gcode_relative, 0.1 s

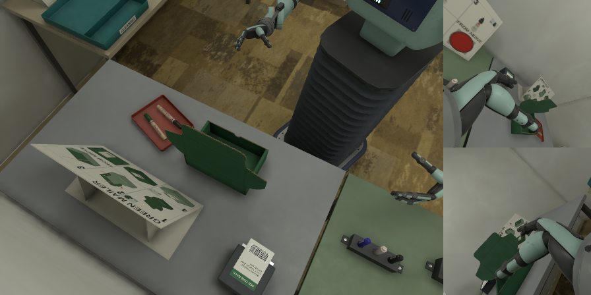R 338 -249 213, 61 78 14, 78 -62 3, 81, tips 13 -10 103, 18 89 104, 3 90 105. L 417 339 303, 39 -92 8, -87 -33 38, 81, tips 13 10 103, 18 -89 104, 3 -89 105. Base. Camera 919 271 983, -29 -35 -89, -76 65 -1

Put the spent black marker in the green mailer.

T1 G91 G1 X0.4 Y-1.0 Z-0.4
T2 G91 G1 X0.4 Y-1.1 Z0.2
M100 (base) 8.3 -19.9 1.5
